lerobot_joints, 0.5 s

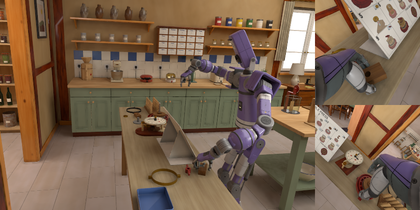R joints 105 98 -78 116 94 -68 4, 371 -401 371, 0 0 -100, 97 26 0, 41, tips 15 9 124, 15 85 125, 7 44 74, -10 40 66. L joints 35 52 -30 59 97 -53 -48, 459 399 25, -9 -19 -98, -90 44 0, 60, tips 15 -9 124, 23 -84 125, 6 -84 125, -10 -40 66. Torso joints 526. Base. Camera 980 1631 779, -17 -95 -27, -99 17 5
{"right_j1.pos": 105.3, "right_j2.pos": 97.6, "right_j3.pos": -77.6, "right_j4.pos": 115.7, "right_j5.pos": 94.4, "right_j6.pos": -68.4, "right_j7.pos": 4.1, "right_grip.pos": 42, "right_thumb_x.pos": 14.6, "right_thumb_y.pos": 8.9, "right_thumb_z.pos": 124.3, "right_index_x.pos": 15.0, "right_index_y.pos": 84.8, "right_index_z.pos": 125.1, "right_middle_x.pos": 6.6, "right_middle_y.pos": 44.0, "right_middle_z.pos": 74.3, "right_ring_x.pos": -10.0, "right_ring_y.pos": 40.3, "right_ring_z.pos": 66.0, "left_j1.pos": 35.4, "left_j2.pos": 52.3, "left_j3.pos": -29.9, "left_j4.pos": 59.3, "left_j5.pos": 97.1, "left_j6.pos": -53.1, "left_j7.pos": -48.1, "left_grip.pos": 63, "left_thumb_x.pos": 15.2, "left_thumb_y.pos": -9.2, "left_thumb_z.pos": 124.5, "left_index_x.pos": 23.5, "left_index_y.pos": -84.0, "left_index_z.pos": 125.4, "left_middle_x.pos": 6.1, "left_middle_y.pos": -84.5, "left_middle_z.pos": 125.2, "left_ring_x.pos": -10.0, "left_ring_y.pos": -40.3, "left_ring_z.pos": 66.4, "t1.pos": 526.3, "forward.pos": 0.0, "left.pos": 0.0, "turn_left.pos": 0.0}

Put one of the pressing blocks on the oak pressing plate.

{"right_j1.pos": 105.3, "right_j2.pos": 97.6, "right_j3.pos": -77.6, "right_j4.pos": 115.7, "right_j5.pos": 94.4, "right_j6.pos": -68.4, "right_j7.pos": 4.1, "right_grip.pos": 42, "right_thumb_x.pos": 14.8, "right_thumb_y.pos": 8.7, "right_thumb_z.pos": 124.3, "right_index_x.pos": 15.0, "right_index_y.pos": 85.0, "right_index_z.pos": 125.1, "right_middle_x.pos": 6.6, "right_middle_y.pos": 44.0, "right_middle_z.pos": 74.4, "right_ring_x.pos": -10.1, "right_ring_y.pos": 40.4, "right_ring_z.pos": 66.1, "left_j1.pos": 35.3, "left_j2.pos": 52.4, "left_j3.pos": -30.0, "left_j4.pos": 59.4, "left_j5.pos": 97.1, "left_j6.pos": -53.1, "left_j7.pos": -48.0, "left_grip.pos": 45, "left_thumb_x.pos": 15.4, "left_thumb_y.pos": -17.5, "left_thumb_z.pos": 124.5, "left_index_x.pos": 23.5, "left_index_y.pos": -74.4, "left_index_z.pos": 125.4, "left_middle_x.pos": 6.0, "left_middle_y.pos": -74.9, "left_middle_z.pos": 125.2, "left_ring_x.pos": -10.0, "left_ring_y.pos": -40.4, "left_ring_z.pos": 66.4, "t1.pos": 526.3, "forward.pos": 0.3, "left.pos": -0.2, "turn_left.pos": 0.0}
